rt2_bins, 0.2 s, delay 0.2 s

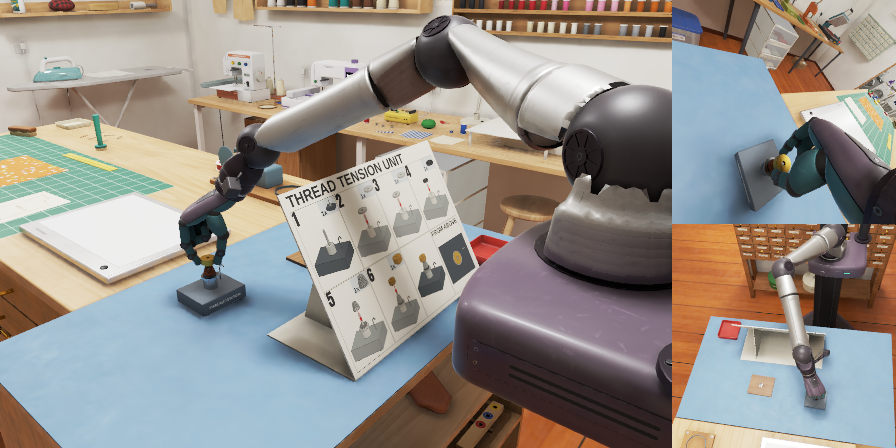R 724 5 91, -1 -2 -100, 80 60 -2, 12, tips 14 27 124, 15 63 125, 7 45 62, -10 43 56, -22 42 51. Base. Camera -49 541 546, 60 -70 -39, -76 -65 -1

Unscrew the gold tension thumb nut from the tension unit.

0 128 129 127 128 127 150 255 126 117 131 126 138 130 128 128 128 128 127 128 128 128 128 128 128 128
